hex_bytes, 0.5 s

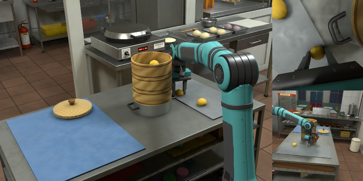R 190 712 1512, 0 100 0, -97 0 -25, 46. Base. Camera 736, -2 42 91, 100 4 0

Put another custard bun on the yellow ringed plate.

7F67FF8087FD7EC800A2E800800800
